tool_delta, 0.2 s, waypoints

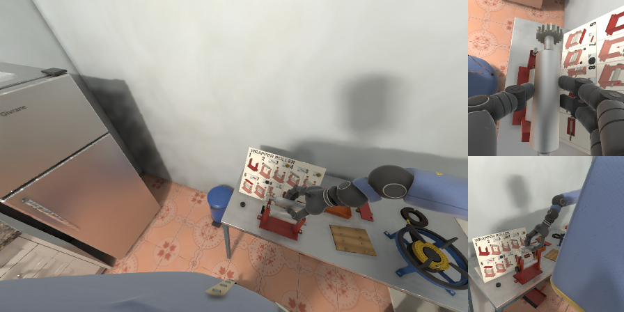R 246 636 347, -41 84 34, 33 -21 92, 31, tips 0 -27 175, 15 26 177, -15 28 177. Camera 873, 0 70 72, 100 1 0

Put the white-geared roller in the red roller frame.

R495496516499500500485t500529487i500477492m500476492
